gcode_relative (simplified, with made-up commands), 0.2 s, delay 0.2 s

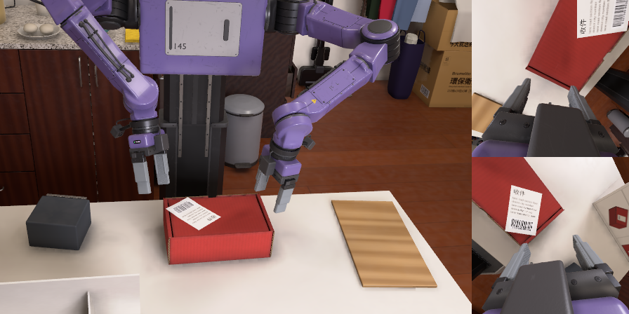R 456 -129 160, 40 14 -91, 84 -45 30, 87. L 486 147 140, -4 -12 -99, -92 -39 9, 77. Base. Camera 1526 -122 873, -85 15 -51, 13 99 7

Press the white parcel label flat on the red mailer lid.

T1 G91 G1 X3.7 Y18.8 Z-7.6 A-0.9 B5.4 C-5.3 S87.2
T2 G91 G1 X-5.1 Y-0.8 Z-7.5 A1.6 B-0.8 C-5.4 S76.8
